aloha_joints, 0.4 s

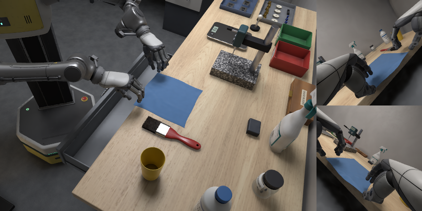R joints 85 0 -70 65 -129 29 -146, 553 405 941, 17 43 -89, 42 78 46, 32, tips 15 27 134, 25 74 135, 6 75 135, -11 75 131. L joints -35 54 20 142 11 -57 59, 417 541 938, 43 14 -89, -81 -37 -45, 31, tips 15 -27 134, 25 -74 135, 6 -75 135, -11 -75 131. Torso joints 665. Camera 1122 248 1618, -57 27 -78, 32 94 9
[-0.611, 0.951, 0.346, 2.482, 0.191, -0.987, 1.027, 0.30, 0.015, -0.027, 0.134, 0.025, -0.074, 0.135, 0.006, -0.075, 0.135, -0.011, -0.075, 0.131, 1.479, 0.007, -1.226, 1.134, -2.251, 0.505, -2.544, 0.31, 0.015, 0.027, 0.134, 0.025, 0.074, 0.135, 0.006, 0.075, 0.135, -0.011, 0.075, 0.131, 0.665]

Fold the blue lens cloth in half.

[-0.606, 0.952, 0.341, 2.481, 0.189, -0.990, 1.028, 0.31, 0.015, -0.027, 0.134, 0.025, -0.075, 0.136, 0.006, -0.076, 0.135, -0.011, -0.075, 0.131, 1.480, 0.007, -1.226, 1.132, -2.250, 0.505, -2.545, 0.31, 0.015, 0.027, 0.135, 0.025, 0.075, 0.135, 0.006, 0.076, 0.135, -0.011, 0.075, 0.131, 0.665]
